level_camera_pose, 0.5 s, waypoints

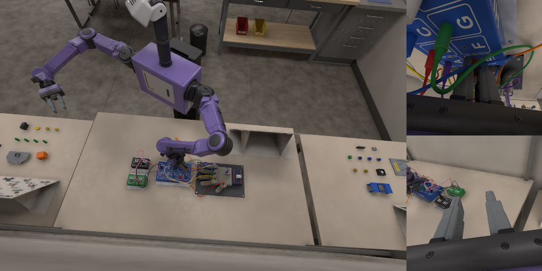R -685 841 582, 52 24 -82, -84 0 -54, 34. L -42 1100 364, 51 79 -34, 55 0 83, 10. Base. Camera 1960, 5 88 47, 100 -6 0
R329710396552524418416500446034 L490775341551579466555500583010 B500500500

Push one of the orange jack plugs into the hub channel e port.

L489775341552579466555500583025
